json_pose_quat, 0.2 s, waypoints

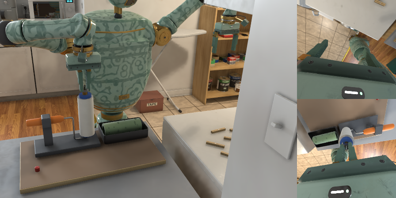R 449 -299 243, 0 -1 -100, -13 -99 1, 12. L 411 389 306, 0 0 -100, 0 -100 0, 110. Base. Camera 1393 -608 635, -78 48 -40, 51 86 4
{"right": {"position": [0.449, -0.299, 0.243], "rotation": [0.004, 0.998, -0.065, 0.001], "gripper": 0.012}, "left": {"position": [0.411, 0.389, 0.306], "rotation": [0.000, -1.000, 0.000, 0.000], "gripper": 0.110}, "base": [0.000, 0.000, 0.000]}

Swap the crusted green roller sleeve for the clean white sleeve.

{"right": {"position": [0.448, -0.299, 0.243], "rotation": [0.003, 0.997, -0.073, 0.001], "gripper": 0.034}, "left": {"position": [0.411, 0.390, 0.305]}}
